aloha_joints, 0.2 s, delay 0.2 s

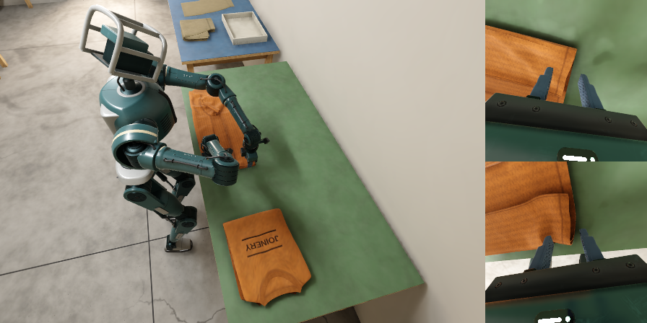R joints 93 27 -124 125 -109 55 -84, 299 -66 853, -1 12 -99, 11 -99 -12, 47. L joints 83 -8 -111 57 93 -76 71, 482 -57 848, -2 12 -99, 9 -99 -12, 45. Torso joints 424. Base. Camera 286 -869 1943, 12 59 -80, 99 -16 3
[1.456, -0.142, -1.938, 1.002, 1.631, -1.333, 1.245, 0.41, 1.628, 0.465, -2.159, 2.181, -1.897, 0.962, -1.461, 0.43, 0.424, 0.000, 0.000, 0.000]

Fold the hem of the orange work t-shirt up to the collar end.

[1.425, -0.141, -1.949, 0.989, 1.610, -1.311, 1.233, 0.41, 1.583, 0.454, -2.179, 2.145, -1.944, 0.944, -1.458, 0.43, 0.424, 0.000, 0.000, 0.000]
